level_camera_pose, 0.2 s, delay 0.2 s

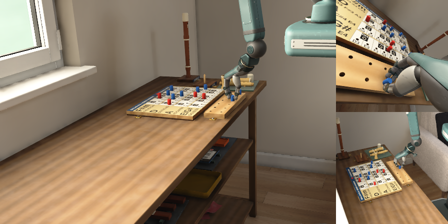R 237 496 1682, 0 100 0, -62 0 78, 13, tips 15 32 124, 24 60 125, 7 61 125. Base. Camera 1318, -2 31 95, 100 7 0
R559624670500600500438500578013t500500500i500500500m500500500 B500500500

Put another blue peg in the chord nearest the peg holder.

R559624670500600500438500578000t500506499i499495499m499495499
